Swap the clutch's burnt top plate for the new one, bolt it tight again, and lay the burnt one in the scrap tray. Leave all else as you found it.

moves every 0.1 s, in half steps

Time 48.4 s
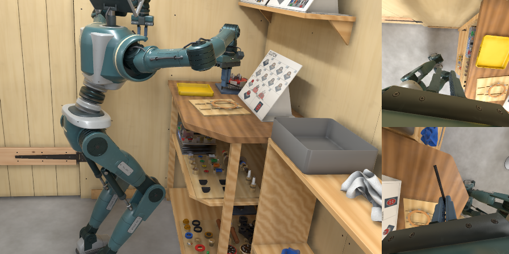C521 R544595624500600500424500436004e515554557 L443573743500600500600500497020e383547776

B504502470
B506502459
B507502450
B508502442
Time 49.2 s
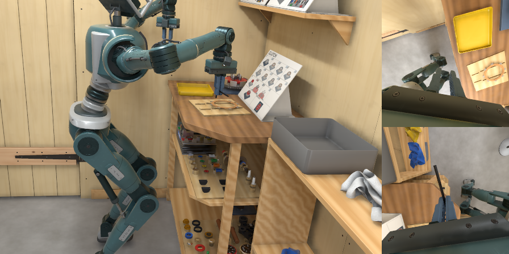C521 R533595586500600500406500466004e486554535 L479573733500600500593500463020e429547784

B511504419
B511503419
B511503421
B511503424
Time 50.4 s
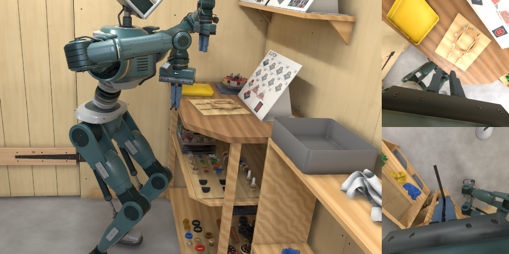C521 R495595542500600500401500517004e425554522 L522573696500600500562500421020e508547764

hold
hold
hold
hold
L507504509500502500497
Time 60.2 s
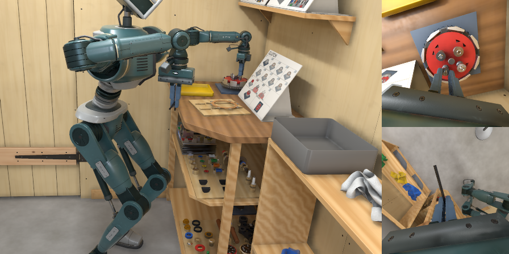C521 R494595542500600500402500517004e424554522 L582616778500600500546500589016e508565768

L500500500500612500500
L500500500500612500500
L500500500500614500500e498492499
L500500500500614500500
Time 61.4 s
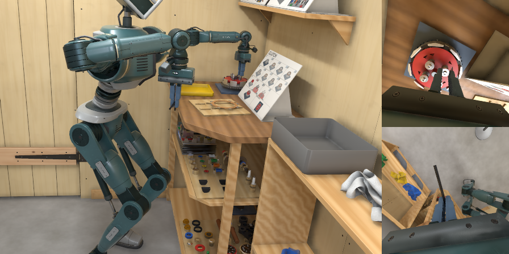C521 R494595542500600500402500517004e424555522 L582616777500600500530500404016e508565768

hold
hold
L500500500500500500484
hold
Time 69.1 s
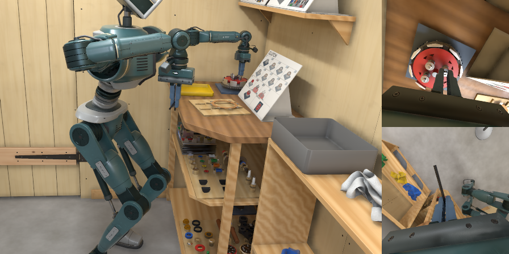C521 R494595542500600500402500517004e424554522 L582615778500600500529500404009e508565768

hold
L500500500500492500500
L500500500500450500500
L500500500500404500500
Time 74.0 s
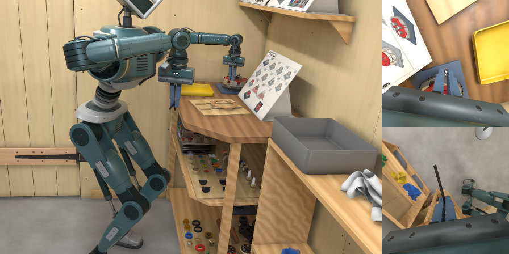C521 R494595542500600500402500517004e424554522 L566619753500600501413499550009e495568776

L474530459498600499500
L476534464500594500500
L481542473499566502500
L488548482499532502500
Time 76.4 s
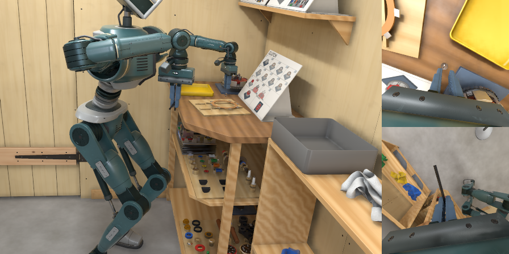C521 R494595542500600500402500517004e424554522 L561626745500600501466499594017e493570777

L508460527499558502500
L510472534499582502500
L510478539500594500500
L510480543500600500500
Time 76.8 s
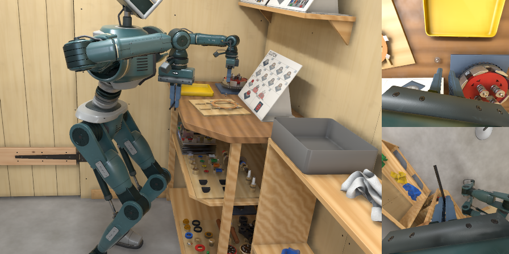C521 R494595542500600500402500517004e424554522 L562619752500600500520500598017e492569778

L511480546500602500500
L513480547500604500500
L513482547500604500500
L513480547500602500500
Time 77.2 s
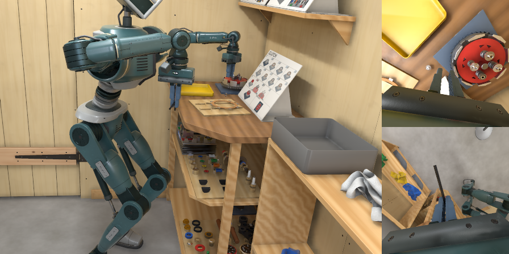C521 R494595542500600500402500517004e424554522 L565615762500600500582500558017e492569778

L512480548500602500500
L512480548500602500500
L512482548500602500500
L513480547499604497500
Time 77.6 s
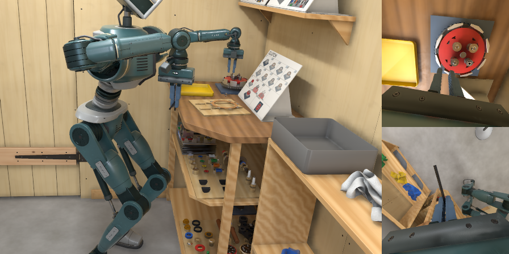C521 R494595542500600500402500517004e424554522 L568610772500600500599500487017e494569777

L513480547501604498500e509490493
L513482547501602498500e515488491
L512486544500600500500e515488489
L510498539500584500500
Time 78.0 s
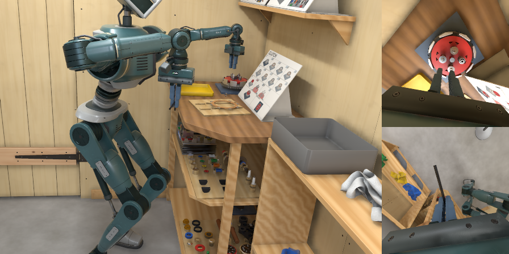C521 R494595542500600500402500517004e424554522 L570607782500600499564499423017e497566775

L509508530503564499500
L504520517503536499500
L502524505500514500500
L499518502
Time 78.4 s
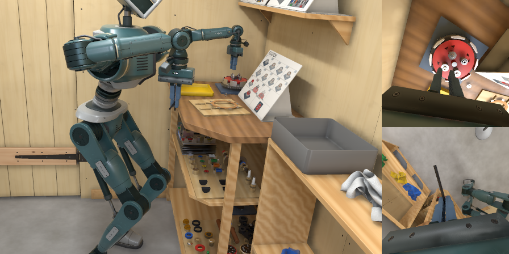C521 R494595542500600500402500517004e424554522 L571610786500600500538500407017e498567775

hold
hold
hold
L500510500500506500500
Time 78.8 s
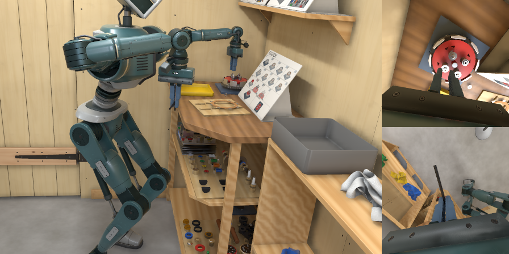C521 R494595542500600500402500517004e424554522 L571611786500600500537500407017e498567775

L500520500500512500500
L499524502500510500500
L499520502
L500512500
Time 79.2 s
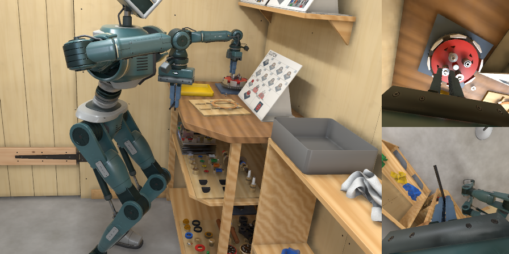C521 R494595542500600500402500517004e424554522 L571616786500600500532500405017e497568775

hold
L500502500
hold
L500500500
hold
L500500500500500500483
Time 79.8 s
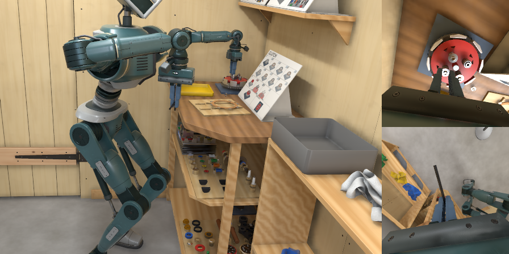C521 R494595542500600500402500517004e424554522 L571616786500600500532500405016e497568775

L500500500
hold
hold
L500500500500474500500
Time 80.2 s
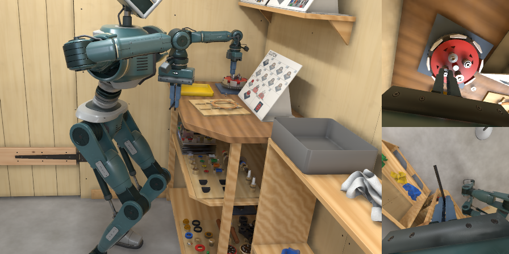C521 R494595542500600500402500517004e424554522 L571616786500600500534500406009e497568775

L500500500502426501500
L500500500502392501500
L500500500500380500500
L500500500500378500500
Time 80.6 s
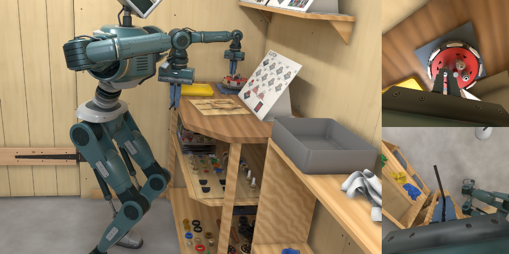C521 R494595542500600500402500517004e424554522 L571616786500600500590500456009e497568775

L500500500500378500500
L500500500500378500500
L500500500500378500500
L500500500500378500500
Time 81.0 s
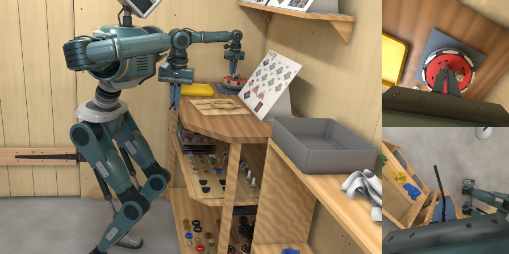C521 R494595542500600500402500517004e424554522 L571616787500600500590500543009e497568775

L503500499500378500500
Re500502500 L503500499500378500500e501494498
L503500499500378500500
L502500501500378500500
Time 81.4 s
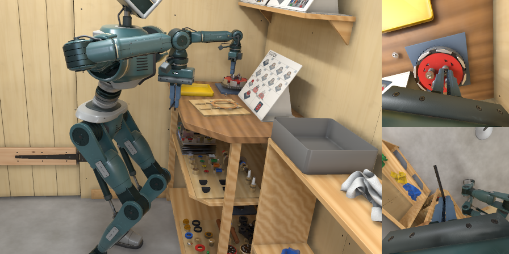C521 R494595542500600500402500517004e424554522 L571616786500600500534500594009e497568775

L502500501500378500500
L502500501500380500500
L502500501500380500500
L502500501500378500500
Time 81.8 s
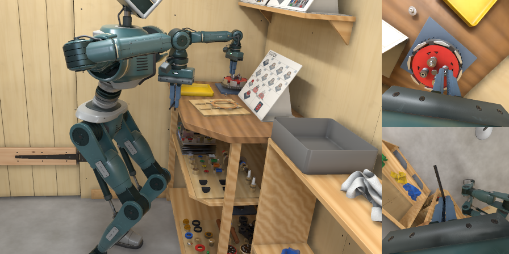C521 R494595542500600500402500518004e424554522 L571616786500600500439500579009e498568775

L502500501500378500500
L502500501500378500500
L502500501502378501500
L502500501502378501500
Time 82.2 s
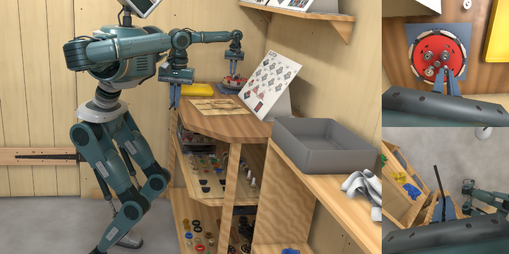C521 R494595542500600500402500518004e424554522 L571616786500600500400500502009e497569775

Re500502500 L502500501500378500500e500494500
L502500501500378500500
L502500501500378500500
L502500501500378500500
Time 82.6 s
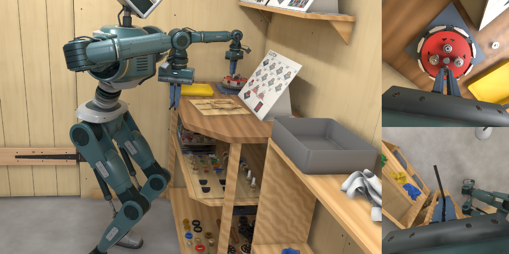C521 R494595542500600500402500518004e424554522 L571616786500600500436500423009e497568775

L500500500500378500500
L500500500500404500500
L500500500500452500500
hold
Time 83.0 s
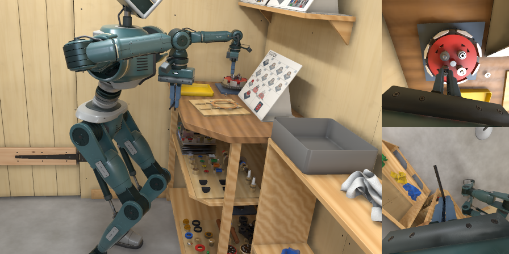C521 R494595542500600500402500518004e424554522 L571616786500600500486500401009e497568775

hold
L500500500500500500510
L500500500500500500507
hold
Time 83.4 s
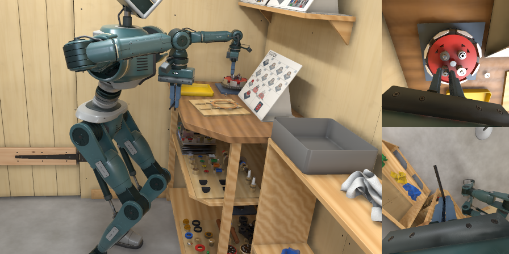C521 R494595542500600500402500518004e424554522 L571616786500600500486500401016e497568775

hold
L500500500500508500500
L500500500500548500500
L500500500500588500500
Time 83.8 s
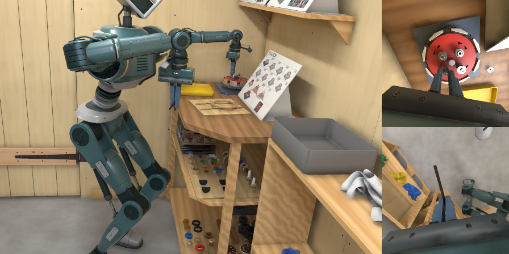C521 R494595542500600500402500518004e424554522 L571616786500600500463500407016e497568775

L500500500500608500500
L500500500500612500500
L500500500500614500500
L500500500500614500500
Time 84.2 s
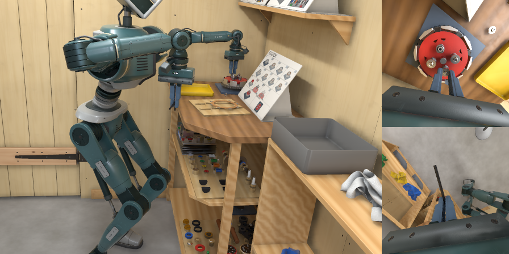C521 R494595542500600500402500518004e424554522 L571616786500600500407500464016e498569775

Re500502500 L500500500500614500500e500494500
L500500500500614500500
L502498501501612498500
L500500500501612498500
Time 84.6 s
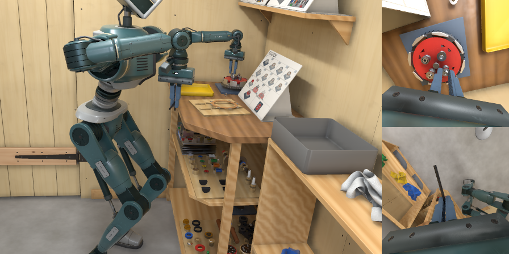C521 R494595542500600500402500518004e424555522 L572616786500600500410500544016e498568775

L499500502500614500500
L499500502500614500500
L500500500498614499500
L500500500500612500500
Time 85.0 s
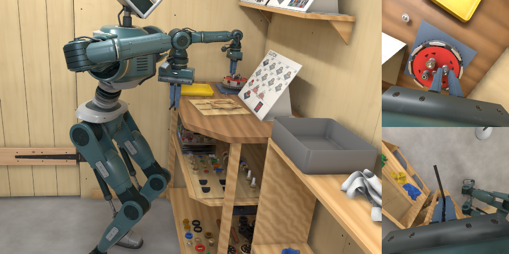C521 R494595542500600500402500518004e424555522 L571616787500600500473500596016e498568775

L500500500500612500500
L500500500500614500500
L500502500500614500500
Re500502500 L500500500498614499500e497494501
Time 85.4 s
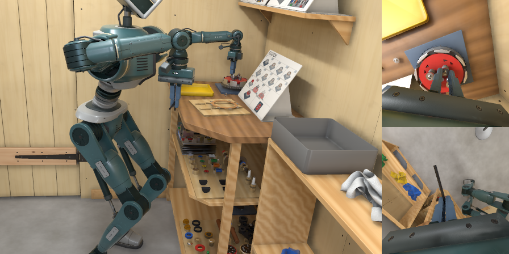C521 R494595542500600500402500518004e424555522 L571616786499600500553500585016e498569775

L500500500498614499500
L500498500501612498500
L500502500501612498500
L500500500500614500500
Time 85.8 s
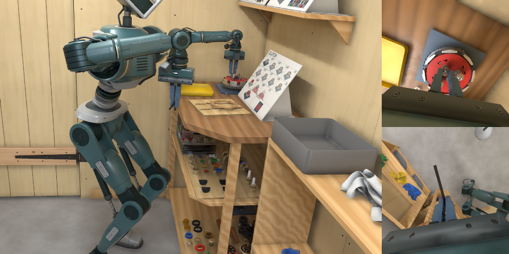C521 R494595542500600500402500518004e424555522 L571616786500600500598500518016e497568775

L500500500500614500500
L500500500500612500500
L500500500500612500500
L500500500500614500500
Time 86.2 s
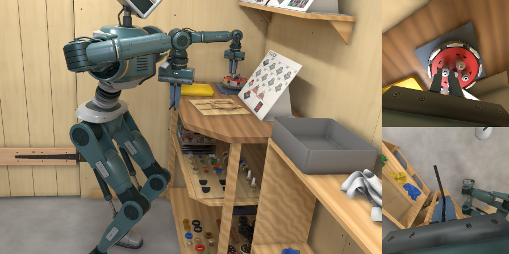C521 R494595542500600500402500518004e424555522 L571616786500600500579500439016e497568775

L500500500500614500500
L500500500500606500500
L500500500500566500500
L500500500500524500500
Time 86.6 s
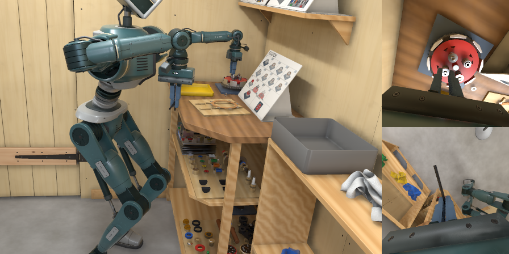C521 R494595542500600500402500518004e424555522 L571616786500600500530500405016e498569775

L500500500500504500500
hold
L500500500500500500484
hold
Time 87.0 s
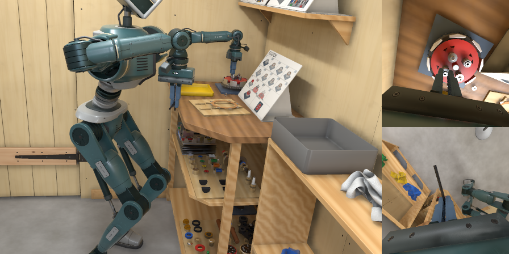C521 R494595542500600500402500518004e424555522 L571616786500600500530500404009e498569775

hold
hold
L500500500500492500500
L500500500500452500500
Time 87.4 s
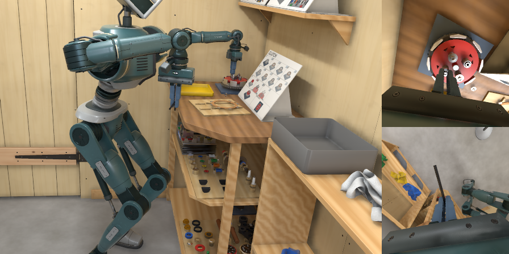C521 R494595542500600500402500518004e424555522 L571616786500600500535500406008e498569775

L500500500500412500500
L500500500500392500500
L500500500500388500500
L500500500500386500500
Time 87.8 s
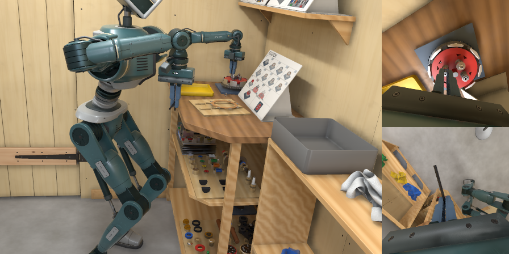C521 R494595542500600500402500518004e424555522 L571615787500600500591500459008e498569775

L500500500500386500500
L500500500500386500500
L500500500500388500500
L501500498500388500500
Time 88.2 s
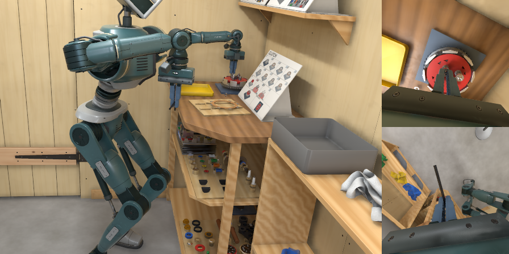C521 R494595542500600500402500518004e424555522 L571615787500600500592500540008e498569775

L501500498500386500500
L503500499500386500500
L502500501500386500500
L502500501500386500500
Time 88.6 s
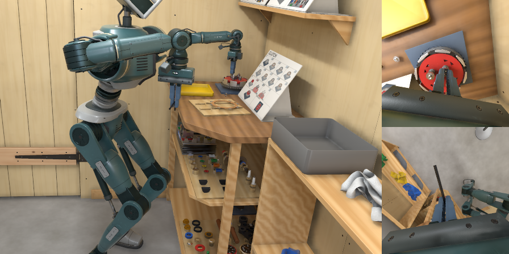C521 R494595542500600500402500518004e424555522 L571615786500600500541500591008e498570775

L502500501500386500500e500494500
L502500501500388500500
L502500501500388500500
L502500501500386500500
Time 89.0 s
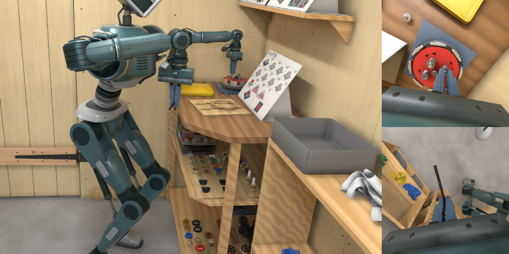C521 R494595542500600500402500518004e424554522 L571615786500600500451500587008e498569775

L502500501500386500500
L502500501500386500500
L502500501500386500500
L502500501500388500500
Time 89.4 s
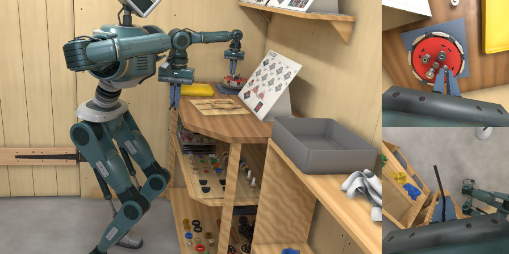C521 R494595542500600500402500518004e424554522 L571615786500600499403500522008e498569775

L502500501502388501500
L502500501502386501500
L502500501500386500500
L502500501500386500500
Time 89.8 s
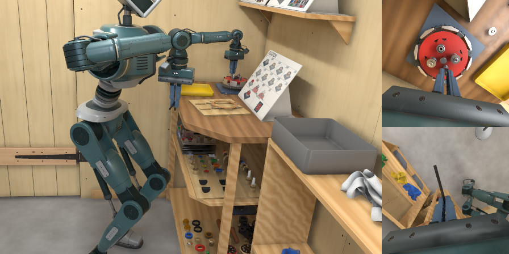C521 R494595542500600500402500518004e424554522 L571615786500600500418500443008e498569775

L502500501500386500500
Re499500502 L500502500500386500500e500494500
L500502500500394500500
L500502500500434500500
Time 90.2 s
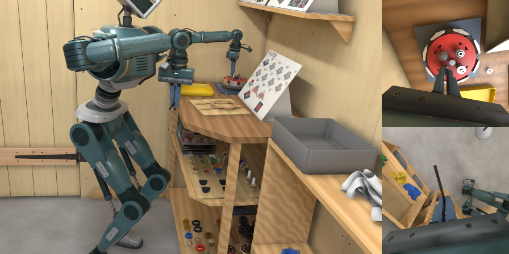C521 R494595542500600500402500517004e424554522 L571615786500600500481500402008e498569775

L500502500500476500500
hold
hold
L500502500500500500510
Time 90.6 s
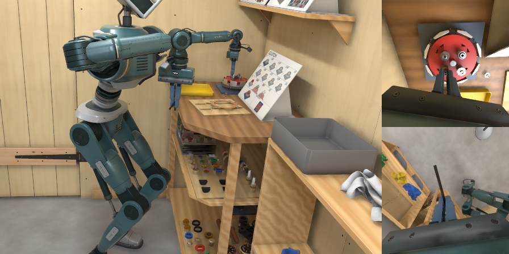C521 R494595542500600500402500517004e424554522 L571615786500600500486500401009e498569775

L500502500500500500508
hold
hold
L500498500500508500500
